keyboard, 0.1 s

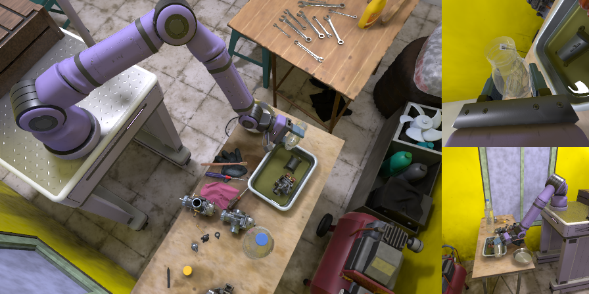R 226 971 429, 89 30 -35, -41 86 -30, 49. Camera 1099, -5 92 38, 100 5 0

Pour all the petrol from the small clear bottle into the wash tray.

> d1 f3 w1 i3 e1 l1 x3
